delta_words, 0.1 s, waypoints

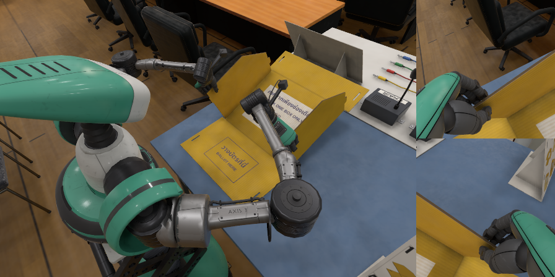R 181 693 548, 15 92 37, 65 19 -73, 0, tips 16 51 121, 21 65 124, 4 66 125, -13 66 121, -27 77 109. L -48 697 842, 40 91 7, 54 -18 -83, 0, tips 17 -54 120, 21 -68 124, 4 -68 125, -13 -68 121, -27 -87 110. Base. Camera 909, -9 76 64, 99 12 0

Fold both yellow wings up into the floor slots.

R left 45 down 24 near 33 tipaway 2 tipright 1 open 1t503522486i500487496m501490496r500498499l500500500 L left 43 down 22 near 35 tipaway 1 tipright 2t503479487i499513496m501511496r500503499l501500500 B500500500
